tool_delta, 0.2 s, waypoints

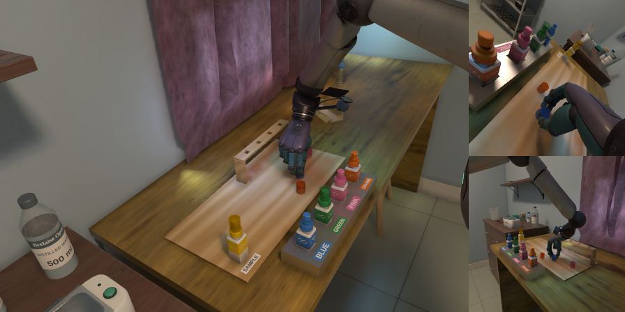R 133 599 844, 1 100 0, -49 0 -87, 18, tips 15 31 124, 24 64 125, 6 63 126, -10 40 65, -21 40 58. Base. Camera 635, -5 54 84, 100 9 0

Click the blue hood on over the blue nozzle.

R501500498500500500485t501509497i500498499m500495498r500500497l500500498 B500500500
